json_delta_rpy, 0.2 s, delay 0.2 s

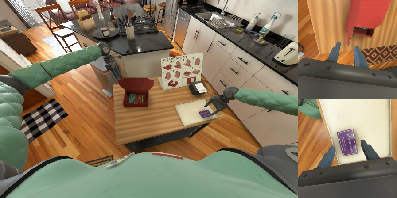R 501 -507 70, -5 25 -97, 98 20 0, 72. L 781 228 217, -20 -24 -95, -98 7 19, 38. Base. Head -3 54. Camera 135 -6 778, 58 -3 -82, -5 -100 0

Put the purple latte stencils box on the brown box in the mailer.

{"right": {"position": {"x": 0.7, "y": -0.3, "z": -12.6}, "rotation": {"roll": 0.0, "pitch": 0.0, "yaw": 0.5}}, "left": {"position": {"x": 0.6, "y": -0.6, "z": -0.3}}}
